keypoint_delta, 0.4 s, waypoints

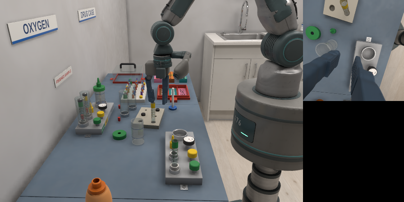R 36 367 857, 1 100 -1, 98 -1 -20, 31. Base. Camera 549, -1 40 92, 100 2 0

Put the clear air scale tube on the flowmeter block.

R477533628495500497505500506 B500500500
